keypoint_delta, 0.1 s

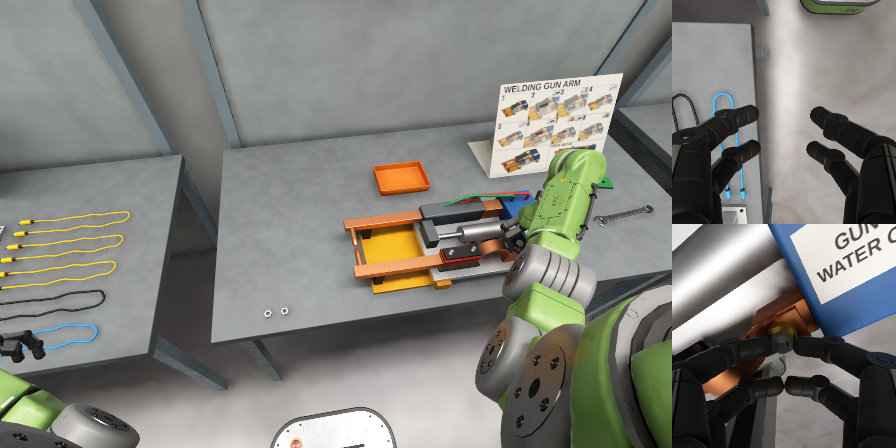R 474 709 425, -6 98 -17, 94 0 -34, 16, tips 19 -17 131, 18 15 131, -18 8 128, -18 -8 128. L -569 623 114, 0 100 0, 15 0 -99, 45, tips 18 31 147, 18 -30 147, -18 -30 147, -18 30 147. Base. Head -9 54. Camera 806, 0 81 58, 100 0 0

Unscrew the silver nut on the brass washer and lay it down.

R501500501487500511501500492t500495499i500506499m500510500r500491500 L500500500501500496499500504t500500500i500500500m500500500r500500500 B500500500
